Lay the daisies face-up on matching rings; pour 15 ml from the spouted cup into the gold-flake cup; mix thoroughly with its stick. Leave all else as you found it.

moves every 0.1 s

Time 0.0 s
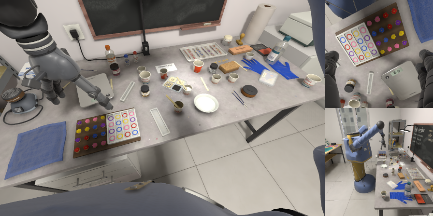C553 R436580318500600499402500520152t500408677i515590678m485590678e540465334 E511553

R500499499
B497499504
B491495516
B483489531
B475484544
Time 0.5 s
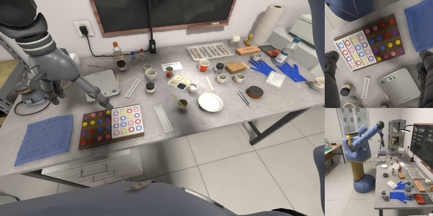C554 R436580318500600499402500520152t500408677i515590678m485590678e541465334 E511553

B468481554
B464478563
B462476569
B460475571
B462476567
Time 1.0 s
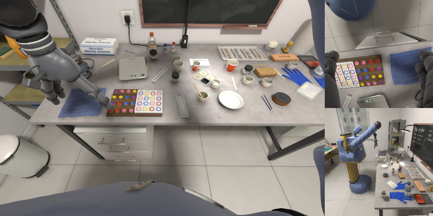C553 R436580318500600499402500520152t500408677i515590678m485590678e542465335 E511553

B465478562
B469481553
B477486540
B485491527
B493496512
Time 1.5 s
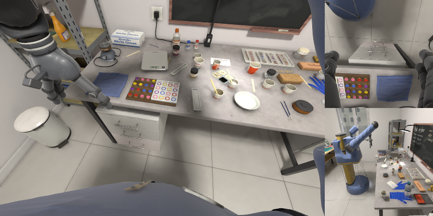C553 R436580319500600500402500520152t500408677i515590678m485590678e540465335 E511553

hold
hold
hold
hold
hold
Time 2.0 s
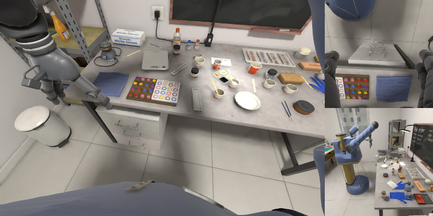C553 R436580318500600499402500520152t500408677i515590678m485590678e540465334 E511553

hold
hold
hold
hold
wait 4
R505499503500497500500t500507500i500493500m500493500
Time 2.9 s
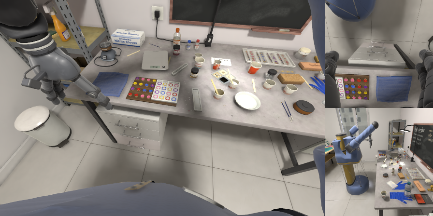C553 R436580318500600499402500520152t500408677i515590678m485590678e540465334 E511553

R511500508500493500500t500512500i500488500m500488500
R520500515500487500500t500511500i500489500m500489500
R529500522500482500500t500509499i500490499m500490499
R535500526501479500500t500507499i500489499m500489499
R538500529501476500500t500506500i500489500m500489500e537493496
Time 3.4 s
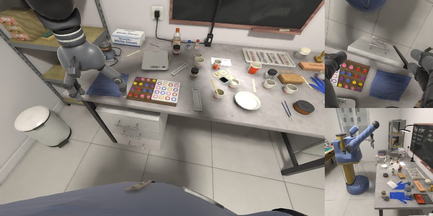C553 R448581328500600499400500492126t500424677i515572678m485572678e553463335 E511553

R539500530500475499500t500506500i500488500m500488500e537492494
R539500529500476499500t500507500i500495500m500495500e536494495
R539501530501476499500t500508500i500495500m500495500e535495494
R538500530501475499500t500508500e533496493
R538500530501475499500t500503501i500493500m500493500e532496492
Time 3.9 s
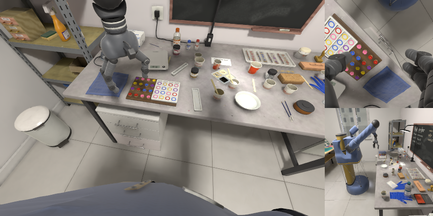C553 R473581347500600499418500442103t500436677i515561678m485561678e573460331 E511553

R538500530501476499500t500499500i500499500m500499500e531495492
R539500530500475499500t500501500i500498500m500498500e529496492
R538501530500475499500t500503499i500502500m500502500e527497491
R538501530501475500500e525497490
R538500529501476499500
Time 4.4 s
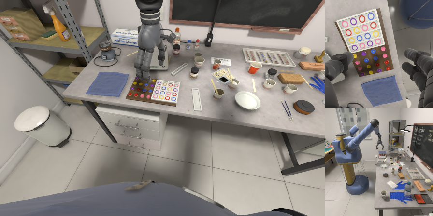C553 R495583364499600499454499411099t500438676i515560678m485560678e590458326 E511553

R535499527501478499500
R529500524501480499500
R521500517501485499500
R513499510501491499500
R505499503
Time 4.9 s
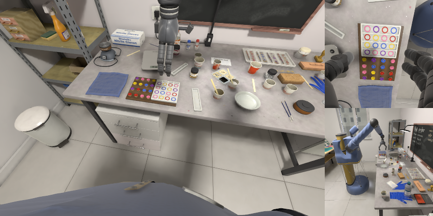C553 R508583374500600500481500402099t500438676i515560678m485560678e597457322 E511553

R500499500500499500500
R499499499500500500500
hold
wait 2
R498499499
R497498498
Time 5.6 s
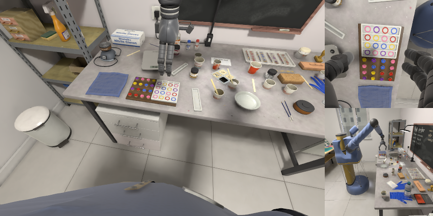C553 R508583374500600500481500402099t500438676i515560678m485560678e597457322 E511553

R497498498
hold
hold
R493501498500499500500t500506500i500494500m500494500
R486504497500498500500t500512500i500488500m500488500
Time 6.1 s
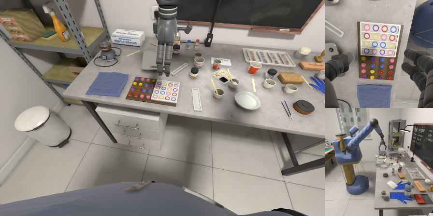C553 R505583373500600500482500402093t500441676i515557678m485557678e596457323 E511553

R479507497500496500500i500488500m500488500e483502508
R474510496500495500500t500507500i500488494m500488494
R472510495500495500500t500508494i500488488m500488488
R472510495500495500500t500511488i500487483m500487483
R472510495501495500500t500512484i500489488m500489488
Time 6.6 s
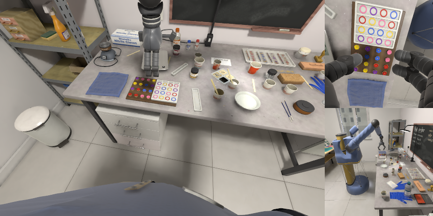C553 R492589371500600500491500400054t500459668i515535663m485535663e585459328 E511553

R472510494501495500500t500512488i500489494m500489494
R472510494500495500500i500490498m500490498e477506509
R473510495500495500500i500494500m500494500e477506508
R473511495500494500500t500503500i500495500m500495500e478508509
R473513495500494501500t500505500i500496500m500496500e478509510
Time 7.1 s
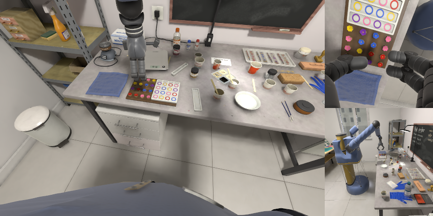C553 R477596369500600500502500400032t500470659i515524660m485524660e571462333 E511553

R474514495500495501500t500507500
R475515495500495500500
R475517495500494500500t500504500
R477518496501494500500t500499499i500499499m500499499
R479519496501494500500t500502498i500496498m500496498
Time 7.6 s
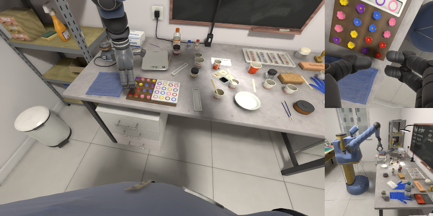C553 R464606367501600500513500401024t500475658i515521660m485521660e558468338 E511553

R480520496500494501500t500500499i500499500m500499500
R485516497500496501500t500503500i500498500m500498500
R490511498501497500500t500501501i500502501m500502501
R495505498
Rt500500501
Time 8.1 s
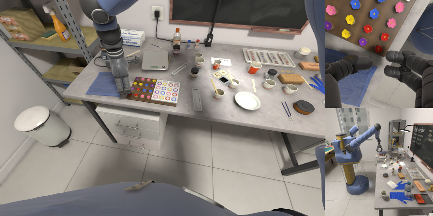C553 R458613366500600501519500402021t500477658i515521660m485521660e551473341 E511553

hold
hold
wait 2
R500499499
R501499499
hold
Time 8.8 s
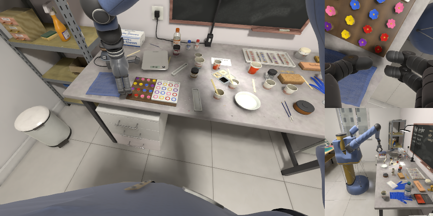C553 R458613366500600501519501402021t500477659i515521660m485521660e551473341 E511553

hold
hold
R499505499500501500500
R498511500e496508504
R498516500500502500500e495511506
R498518500500502500500e496513508
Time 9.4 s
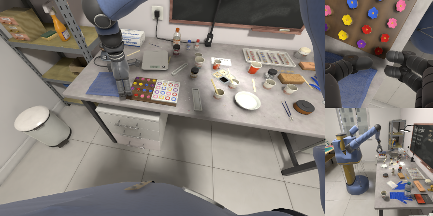C553 R458617366500600500517500401021t500477659i515521660m485521660e550475342 E511553

R499517500e497513508
R499514499500501500500e498511506
R500510499
R500507499
R499504499
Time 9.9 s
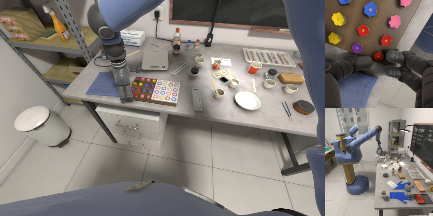C553 R458625366500600500515500401021t500477659i515521660m485521660e548480345 E511553

R499501499
hold
hold
R500499500t500505500i500495500m500495500
R501500500
Rt500505500i500495500m500495500
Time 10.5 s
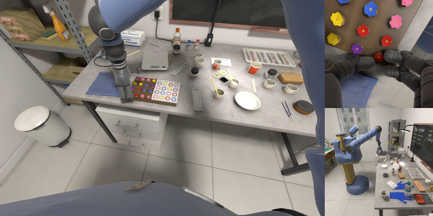C553 R458626366500600500515500401013t500482659i515517660m485517660e548481345 E511553

R500499499t500499500i500500501m500500501
R499496499t500500499i500499499m500499499
R500494499t500502500i500498500m500498500
R504492499t500501499i500499499m500499499
R510491498t500501499i500498499m500498499
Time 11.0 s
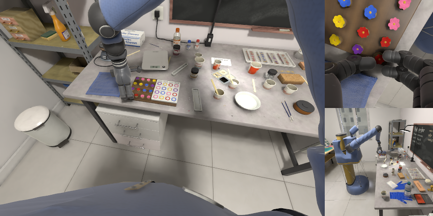C553 R459623366500600500515500401010t500483658i515515660m485515660e550480345 E511553

R520489497t500501500i500499500m500499500
R530489495t500502500i500499500m500499500
R539491494e536489494
R545492493t500499501i500501501m500501501e540489492
R548494493t500501500i500499500m500499500e543492492
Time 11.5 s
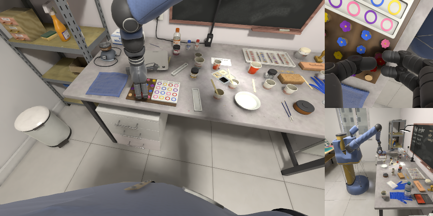C553 R479619363500600500515500401008t500484658i515515660m485515660e567474341 E511553

R548497493t500500501i500500501m500500501e543495492
R547500493e541497491
R544503493e537499492
R536505495e530502494
R527506496e523503497
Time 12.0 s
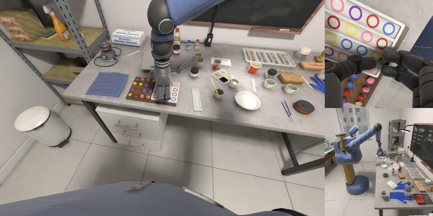C553 R503620360499600500515500401008t500484659i515515660m485515660e589471336 E511553

R517508497e513505500
R508508498
R502507499
R500504499
R499502499
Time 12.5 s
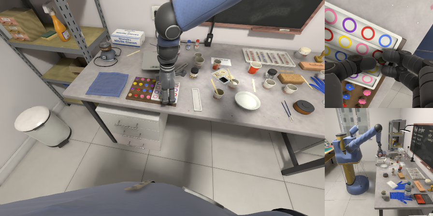C553 R507624359500600500515500401008t500484659i515515660m485515660e592474337 E511553

hold
hold
hold
hold
hold
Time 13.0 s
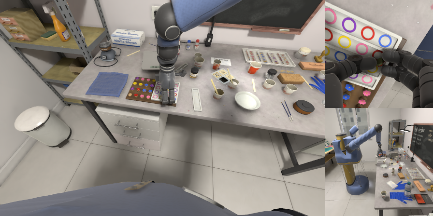C553 R506624359500600500515500401008t500484659i515515660m485515660e592474337 E511553

R499498500
hold
hold
hold
hold
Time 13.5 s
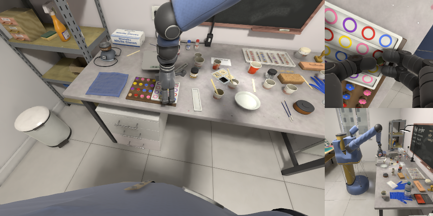C553 R506624359500600500515500401008t500484659i515515660m485515660e592474337 E511553

hold
hold
hold
hold
hold
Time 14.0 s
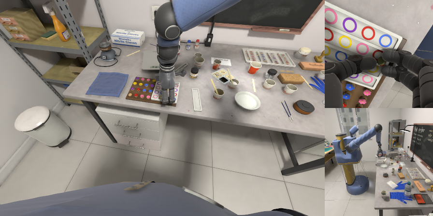C553 R506624359500600500515500401008t500484659i515515660m485515660e592474337 E511553

hold
hold
hold
hold
hold
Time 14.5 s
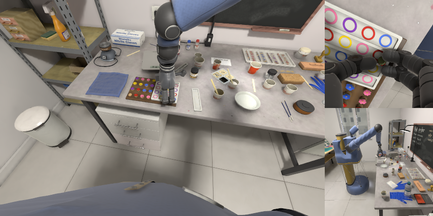C553 R506624359500600500515500401008t500484659i515515660m485515660e592474337 E511553

hold
hold
R499499500
R500498501
R500497501
R500497501
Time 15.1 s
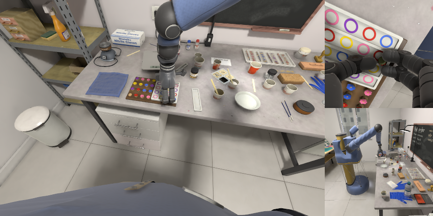C553 R507624360500600500515500401008t500484659i515515660m485515660e592474337 E511553

R501498501
R501498501
R501498501
R500498500
hold
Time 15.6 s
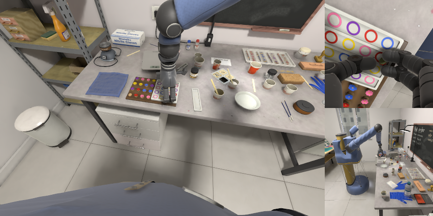C553 R508623361500600500515500401008t500484659i515515660m485515660e593474336 E511553

hold
hold
hold
hold
hold
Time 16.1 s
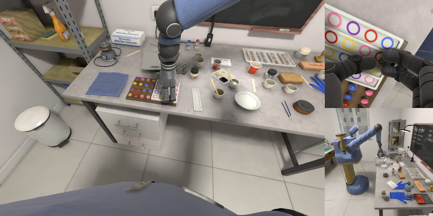C553 R508623361500600500515500401008t500484659i515515660m485515660e593474336 E511553

hold
hold
hold
hold
hold
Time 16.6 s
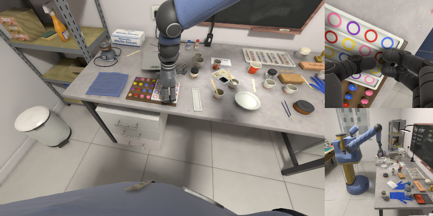C553 R508623360500600500515500401008t500484659i515515660m485515660e593474336 E511553

hold
hold
hold
hold
hold
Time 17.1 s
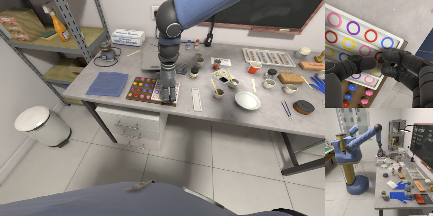C553 R508623360500600500515500401008t500484659i515515660m485515660e593474336 E511553

hold
hold
hold
hold
hold
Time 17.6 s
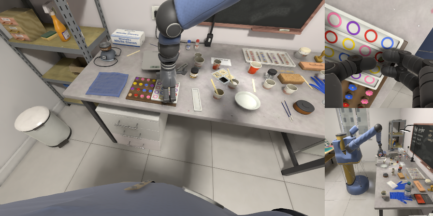C553 R508623360500600500515500401008t500484659i515515660m485515660e593474336 E511553

R500499500
R502499500
R504499499
R504499499
R504499499
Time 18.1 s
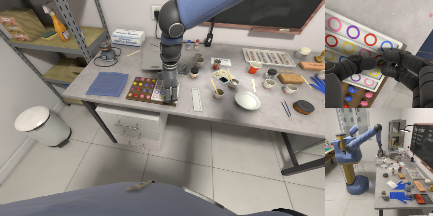C553 R510623361500600500515500401008t500484659i515515660m485515660e595474336 E511553

R504499500
R503498500
hold
R501496499
R501495499
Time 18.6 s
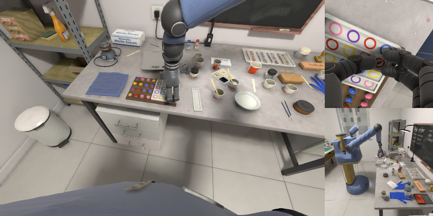C553 R511622361500600500515500401008t500484659i515515660m485515660e596473335 E511553

R499493499
R498492500
R498492500
R498493499
Re499497498
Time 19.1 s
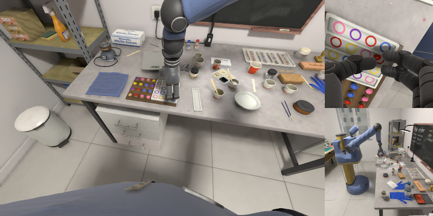C553 R511619361500600500515500401008t500484659i515515660m485515660e597471333 E511553

hold
hold
hold
hold
hold
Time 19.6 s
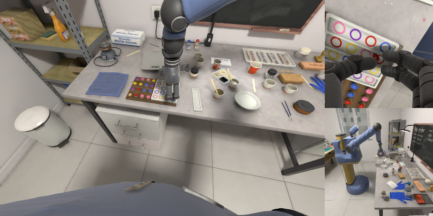C553 R511619361500600500515500401008t500484659i515515660m485515660e596470333 E511553

hold
hold
hold
hold
hold
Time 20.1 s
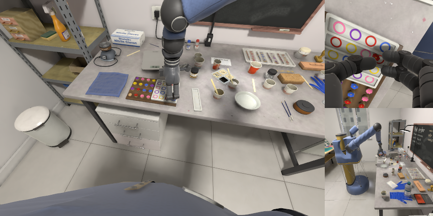C553 R511619361500600500515500401008t500484659i515515660m485515660e596470333 E511553

hold
hold
hold
hold
hold
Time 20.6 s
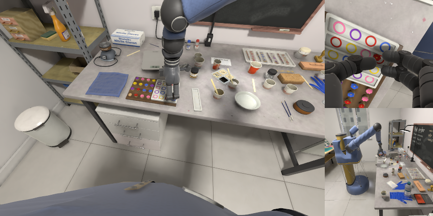C553 R511619361500600500515500401008t500484659i515515660m485515660e596470333 E511553

hold
hold
hold
hold
hold
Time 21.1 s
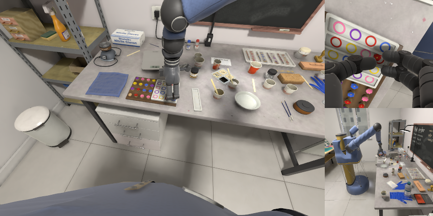C553 R511619361500600500515500401008t500484659i515515660m485515660e596470333 E511553

hold
hold
hold
hold
hold
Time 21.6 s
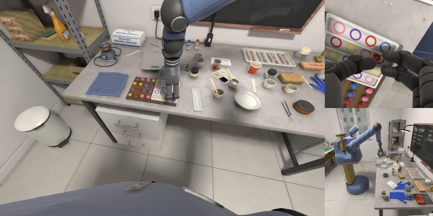C553 R511619361500600500515500401008t500484659i515515660m485515660e596470333 E511553

R499499500500501500500t500499500
R498499499498504500500t500493500i500506500m500506500
R497500499496508500500
R496501499495512500500
R495501498494515500500
